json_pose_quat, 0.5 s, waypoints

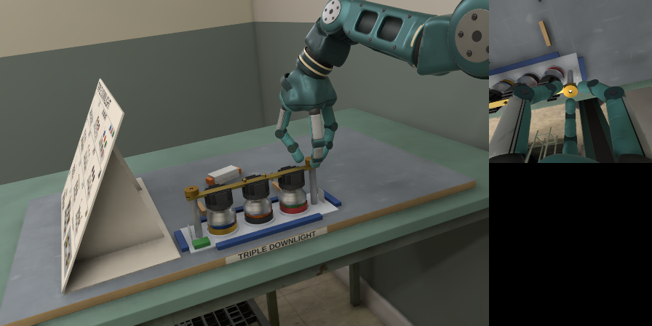R 529 160 938, 0 0 -100, -58 -82 0, 28, tips 0 -23 152, 19 11 152, -19 11 152. Base. Camera -171 391 1219, 92 -14 -36, -19 -97 -11
{"arm": {"position": [0.529, 0.160, 0.938], "rotation": [0.001, 0.953, -0.302, 0.000], "gripper": 0.028, "thumb": [0.000, -0.023, 0.152], "index": [0.019, 0.011, 0.152], "middle": [-0.019, 0.011, 0.152]}, "base": [0.000, 0.000, 0.000]}

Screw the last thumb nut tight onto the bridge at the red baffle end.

{"arm": {"position": [0.531, 0.160, 0.938], "rotation": [0.003, 0.964, 0.264, 0.002], "gripper": 0.033, "thumb": [0.000, -0.024, 0.152], "index": [0.021, 0.012, 0.152], "middle": [-0.021, 0.012, 0.152]}}
